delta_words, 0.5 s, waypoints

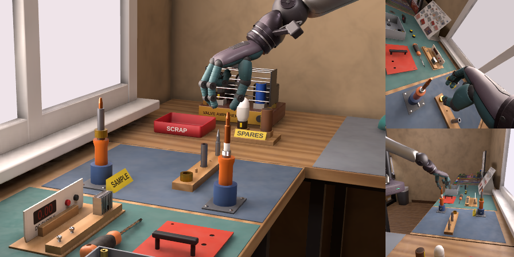R 71 271 1293, -15 99 -8, -95 -16 -26, 28, tips 15 26 124, 23 69 126, 6 69 125, -10 41 64, -22 39 59. Camera 471, 1 25 97, 100 -2 0

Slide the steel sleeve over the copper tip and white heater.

R left 30 down 97 away 146 tipaway 5 tipright 3 open 1t500500500i500500500m500500500r500499502l501500501
